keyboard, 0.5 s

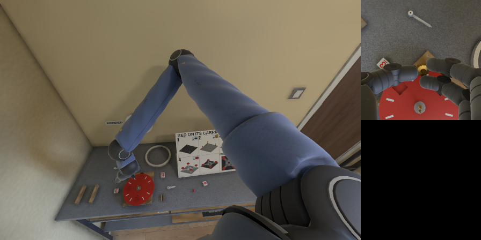R -310 742 400, -33 88 34, 69 -1 72, 6, tips 0 -16 158, 15 17 160, -15 9 159. Base. Camera 841, 0 63 77, 100 0 0

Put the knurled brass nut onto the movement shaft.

> d49 f15 s44 k6 q42 l28 x4
